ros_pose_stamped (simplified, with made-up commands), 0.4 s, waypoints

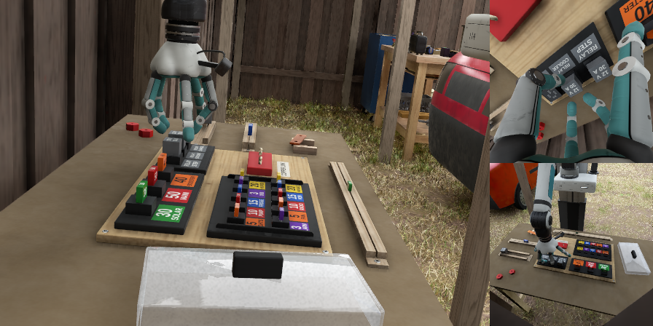R 692 7 935, 0 0 -100, 100 -4 0, 44, tips 0 -30 146, 104 -34 137, 17 25 146, -17 25 146, -100 -33 139. Base. Camera 592 1028 1153, -3 -96 -26, -100 0 8
pose: {position: {x: 0.6922, y: 0.0067, z: 0.9352}, orientation: {x: 0.721, y: 0.693, z: 0.000, w: 0.001}}
gripper: {position: 0.0441}
thumb: {thumb_x: 0.0000, thumb_y: -0.0299, thumb_z: 0.1460}
index: {index_x: 0.1039, index_y: -0.0336, index_z: 0.1371}
middle: {middle_x: 0.0168, middle_y: 0.0249, middle_z: 0.1460}
ring: {ring_x: -0.0169, ring_y: 0.0250, ring_z: 0.1462}
little: {little_x: -0.1005, little_y: -0.0325, little_z: 0.1386}
base: {forward: 0.0000, left: 0.0000, turn_left: 0.000}

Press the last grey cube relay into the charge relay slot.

pose: {position: {x: 0.6820, y: -0.0733, z: 0.9552}, orientation: {x: 0.721, y: 0.693, z: -0.001, w: 0.001}}
gripper: {position: 0.0460}
thumb: {thumb_x: 0.0000, thumb_y: -0.0309, thumb_z: 0.1464}
index: {index_x: 0.1128, index_y: -0.0365, index_z: 0.1288}
middle: {middle_x: 0.0171, middle_y: 0.0257, middle_z: 0.1460}
ring: {ring_x: -0.0180, ring_y: 0.0244, ring_z: 0.1464}
little: {little_x: -0.1114, little_y: -0.0365, little_z: 0.1306}
base: {forward: 0.0000, left: 0.0003, turn_left: 0.000}
